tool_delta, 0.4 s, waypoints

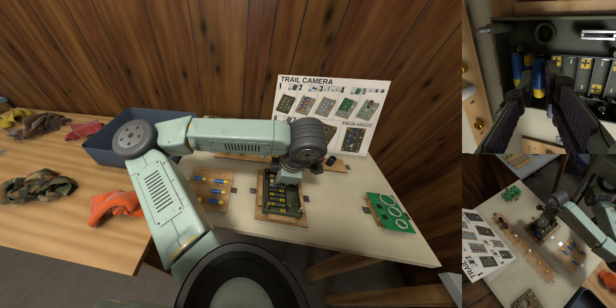R 164 440 302, 5 96 26, -17 26 -95, 13. Base. Camera 489, 0 71 70, 100 0 0

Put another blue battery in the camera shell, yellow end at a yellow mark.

R500501503500499500494
